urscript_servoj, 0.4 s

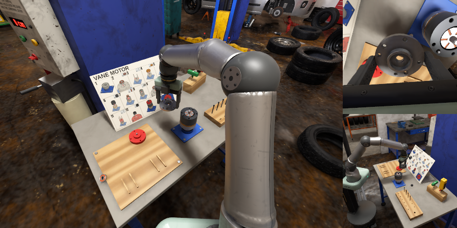R joints 1 33 29 82 -13 72 48, 563 190 163, -8 3 -100, -32 -95 0, 83. Torso joints 489. Base. Head 2 45. Camera 13 153 645, 70 3 -71, 4 -100 0
servoj([0.0128, 0.5792, 0.5094, 1.4366, -0.2199, 1.2572, 0.8388])
rq_move(62)
set_torso([0.489])
set_base([0.000, 0.000, 0.0000])
set_head([0.0378, 0.7884])

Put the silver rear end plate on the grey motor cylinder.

servoj([0.0916, 0.4535, 0.4289, 1.5491, -0.1102, 1.2085, 1.2120])
rq_move(85)
set_base([0.000, 0.000, 0.0005])
set_head([0.0353, 0.7889])
